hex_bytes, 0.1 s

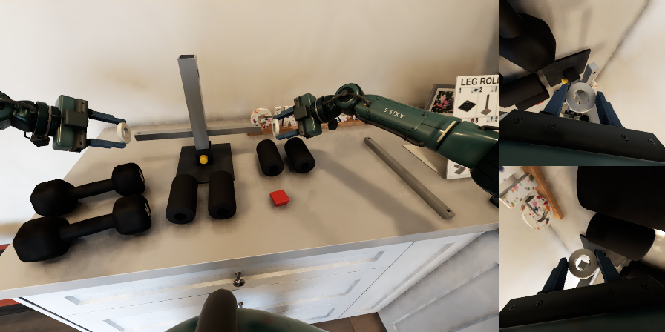R 93 314 560, -73 57 37, 11 64 -76, 53. L -332 272 453, 61 56 56, -9 -65 76, 52. Base. Head -7 40. Camera 442, 0 64 77, 100 0 0

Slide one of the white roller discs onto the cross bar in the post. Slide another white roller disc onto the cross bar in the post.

7EE7E78498008008009C38DD84C8638008008009E0800800800800800
